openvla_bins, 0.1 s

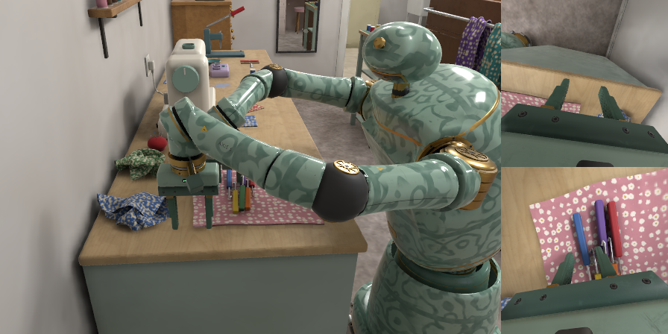R -57 28 1092, -1 69 73, 100 -3 4, 40. L -116 109 815, 0 89 45, -100 2 -4, 56. Base. Camera 686, 0 -89 -46

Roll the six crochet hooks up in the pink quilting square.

128 124 125 128 128 128 130 128 125 133 128 128 128 129 128 128 128
